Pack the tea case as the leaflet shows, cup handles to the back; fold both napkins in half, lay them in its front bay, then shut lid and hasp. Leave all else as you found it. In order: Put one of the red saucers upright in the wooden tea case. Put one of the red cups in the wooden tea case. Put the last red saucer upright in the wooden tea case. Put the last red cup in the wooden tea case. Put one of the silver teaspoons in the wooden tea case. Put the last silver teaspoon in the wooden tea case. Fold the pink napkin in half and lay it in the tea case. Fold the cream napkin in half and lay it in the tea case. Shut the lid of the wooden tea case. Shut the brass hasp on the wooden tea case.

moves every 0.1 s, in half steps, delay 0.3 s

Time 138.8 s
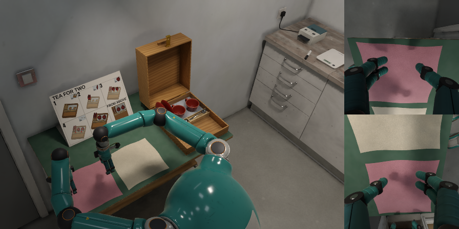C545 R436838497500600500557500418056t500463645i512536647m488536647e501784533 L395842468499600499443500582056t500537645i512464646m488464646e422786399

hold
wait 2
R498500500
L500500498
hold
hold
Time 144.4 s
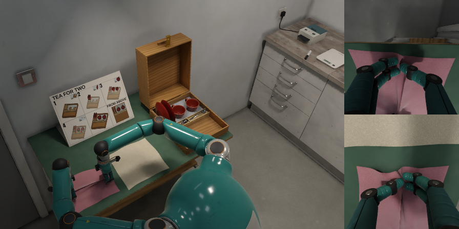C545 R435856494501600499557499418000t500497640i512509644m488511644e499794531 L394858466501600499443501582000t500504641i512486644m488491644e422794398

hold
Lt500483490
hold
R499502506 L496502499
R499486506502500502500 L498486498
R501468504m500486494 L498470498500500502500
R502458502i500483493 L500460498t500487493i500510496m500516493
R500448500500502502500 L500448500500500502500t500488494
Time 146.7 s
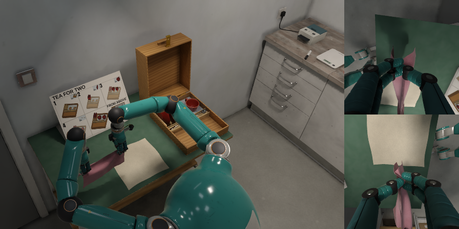C545 R457812508499600500567501425000t500496642i512508645m488508644e517771548 L420814475500600500433500574000t500497641i512496643m488499644e424770402

R574500546500486498500t500518489i500481491m500485493 L589502529500486498500i500512494
R572500545500488500500 L589502529500488498500t500484489
R574500545500488500500 L589502529500488500500
R574500545500488498500 L589502529500486500500
R572500545500488498500e583492516 L589504529500486498500
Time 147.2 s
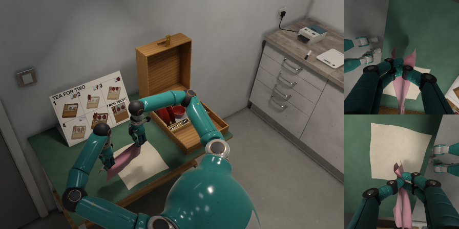C545 R478812520499600500575501434000t500497642i512508646m488508645e538773560 L445814483500600499425500566000t500497641i512496643m488499644e427768412

R572500545500488498500e588488511 L589504529500488498500
R572500545500488500500 L589502529500488500500
R572500543500488500500 L589502529500488500500
R562498537502490500500 L576502526500488500500
R547498530502492498500 L556502517500490500500
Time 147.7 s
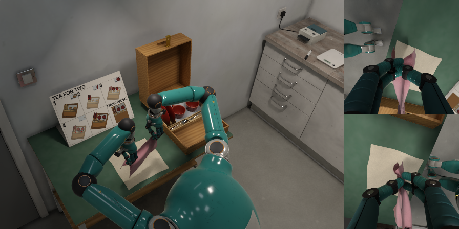C545 R498812532499600500583501444000t500497642i512508646m488508645e563771565 L470814492500600499417500556000t500497641i512496643m488499644e435765427

R526500517 L534502509
R510500508 L513502504
R501500504500500500500
L498502500
hold
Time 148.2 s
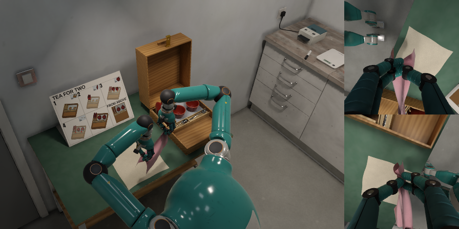C545 R509812539500600501586500449000t500497642i512507646m488508645e577770564 L484814496499600500414500551000t500497641i512496643m488499644e441763436

hold
hold
hold
B500500499
B499496495
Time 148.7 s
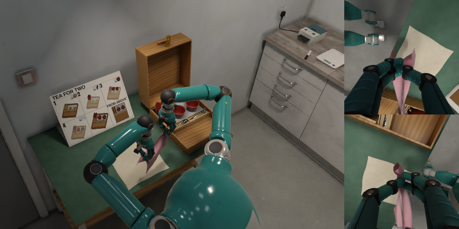C545 R509812539500600501586501449000t500497642i512507646m488508645e577770564 L484814496500600500414500551000t500497641i512496643m488499644e441763436

B497490488
B494484480
B493478473
B491474467
B490471463
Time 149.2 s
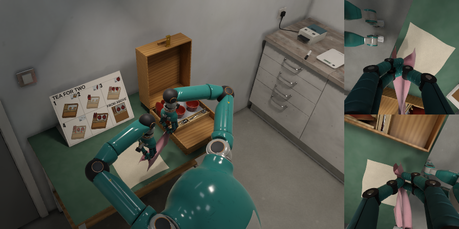C545 R516812542500600501584500446000t500497642i512507646m488508645e585770565 L489814501500600500416500554000t500497641i512496643m488499644e445763442

B489468460
B489466457
Lm500515492 B488466457
B488467457
B489468459
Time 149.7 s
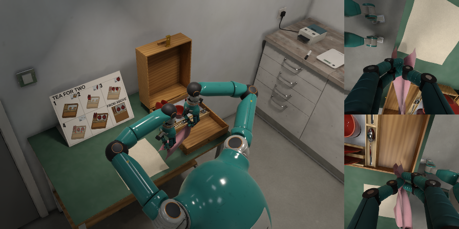C545 R548812557500600501576501435000t500496642i512508646m488508645e619770569 L515814520500600500425500566000t500497641i512496643m488499644e463763468

B490470463
Lm500515492 B491474467
B493479472
B495484479
B497489486
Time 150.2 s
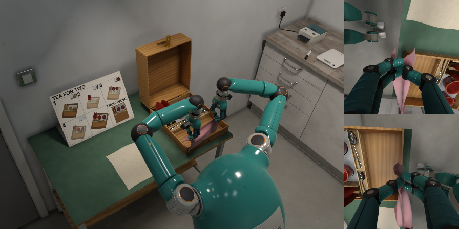C545 R583812567500600501565501424000t500496642i512508646m488508645e655770568 L545814535499600500435500576000t500497641i512496643m488500644e485763491

B498494493
hold
hold
hold
hold
